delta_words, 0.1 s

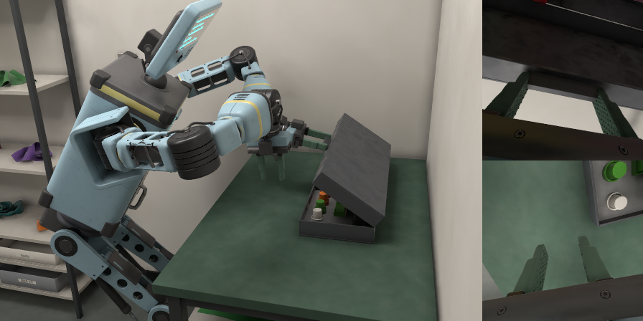R 60 552 1250, 8 100 -2, 95 -8 -31, 40. L 235 534 1448, 94 20 -29, 29 1 96, 80. Base. Camera 718, -2 37 93, 100 5 0

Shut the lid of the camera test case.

R right 0 L left 13 down 20 away 3 tipaway 1 close 6 B500500500
